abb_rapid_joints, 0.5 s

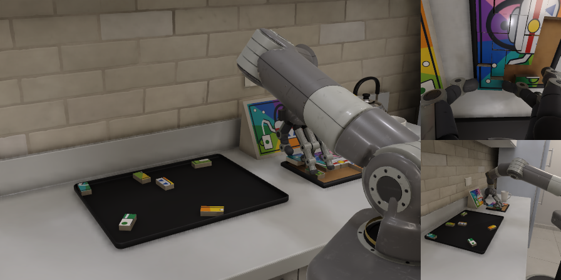R joints 17 68 -65 70 30 93 100, 496 -510 34, -4 2 -100, -90 44 5, 45, tips 0 -37 159, 30 109 169, 0 32 160, -30 109 169. Torso joints 771. Base. Camera -93 733 562, 55 -76 -33, -81 -58 -1
MoveAbsJ [17.5,67.9,-64.8,70.0,30.0,92.6,100.1], vmax, fine, tool0;
g_MoveTo 45.3;
Set_thumb [0.0,-36.5,159.2];
Set_index [30.3,109.2,168.6];
Set_middle [0.0,32.0,160.3];
Set_ring [-30.3,108.8,168.8];
Set_torso [771.1];
Set_base [0.0,0.0,0.0];

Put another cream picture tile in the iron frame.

MoveAbsJ [17.7,68.5,-64.4,70.3,30.9,91.6,100.1], vmax, fine, tool0;
g_MoveTo 30.2;
Set_thumb [0.0,-34.3,158.2];
Set_index [30.3,108.9,168.8];
Set_middle [0.0,28.1,158.9];
Set_ring [-30.3,108.5,169.0];
